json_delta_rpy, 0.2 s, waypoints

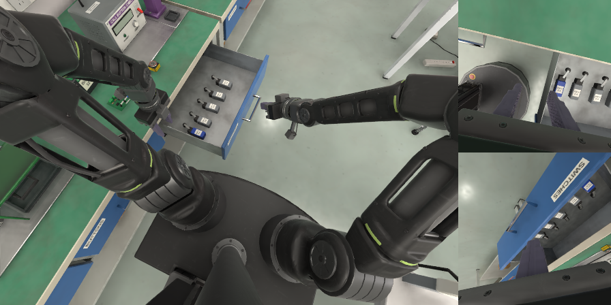R 490 81 852, 38 57 -73, -71 68 16, 0. L 258 378 863, 1 0 -100, 100 0 1, 48. Camera 23 23 1526, 33 14 -93, 40 -92 0

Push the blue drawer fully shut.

{"right": {"position": {"x": 12.5, "y": 5.7, "z": -31.8}, "rotation": {"roll": 3.7, "pitch": -5.5, "yaw": 5.8}, "grip": 0.01}, "left": {"position": {"x": -0.1, "y": 0.0, "z": -0.3}, "rotation": {"roll": 0.0, "pitch": 0.3, "yaw": 0.0}}}
